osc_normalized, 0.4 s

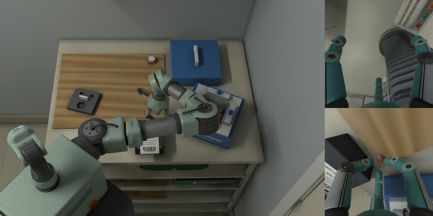R 35 -558 896, -3 6 -100, -41 -91 -4, 26, tips 0 -21 147, 18 10 147, -18 11 147. L 449 56 1085, 0 0 -100, 0 -100 0, 142, tips 0 82 147, 71 -41 147, -71 -41 147. Base. Camera -466 174 2362, 29 -45 -84, -80 -59 4

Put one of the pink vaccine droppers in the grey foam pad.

[0.000, -0.004, -0.129, 0.000, 0.000, 0.000, 0.63, 0.000, 0.000, 0.000, 0.000, 0.000, 0.000, 0.000, 0.000, 0.000, 0.000, 0.000, 0.000, 0.000, 0.000, 0.000, -1.00, 0.000, 0.000, 0.000, 0.000, 0.000, 0.000, 0.000, 0.000, 0.000, 0.000, 0.000, 0.000]
